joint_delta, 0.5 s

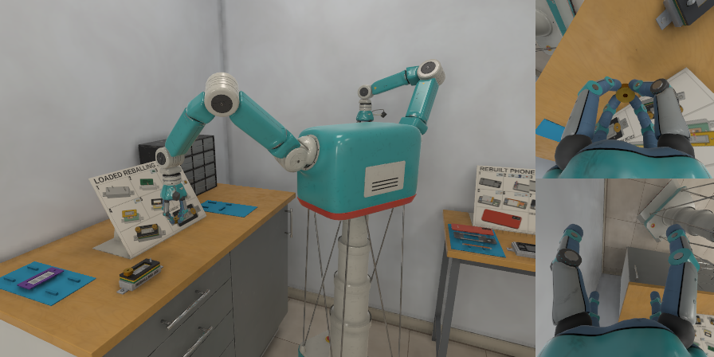R joints -1 147 12 118 -35 71 116, 318 -344 307, 0 0 -100, 0 100 0, 126, tips 0 -73 123, 72 0 123, 0 72 123, -72 0 123. L joints 18 134 -67 110 -49 45 101, 188 641 122, 0 0 -100, -60 80 0, 20, tips 0 17 122, 16 0 123, 0 -16 123, -17 0 123. Torso joints 513. Base. Camera -872 877 536, 84 -47 -26, -49 -87 -2

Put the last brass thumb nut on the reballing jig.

Ri500500500 L563438293303629511220485t500487493i480500489m499519489r521500489 B500500500
